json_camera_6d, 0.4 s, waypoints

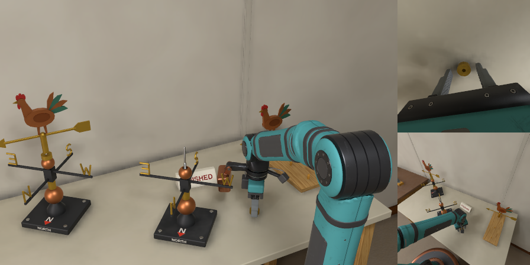R 179 238 1572, 1 88 48, -14 48 -87, 56. Camera 992, -1 -88 -48
{"arm": {"position": [0.179, 0.238, 1.572], "rotation": [0.991, 0.061, -0.123, -0.137, 0.478, -0.868], "gripper": 0.056}}

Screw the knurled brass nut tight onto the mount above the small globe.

{"arm": {"position": [0.179, 0.245, 1.576], "rotation": [0.991, 0.061, -0.122, -0.136, 0.479, -0.867], "gripper": 0.056}}
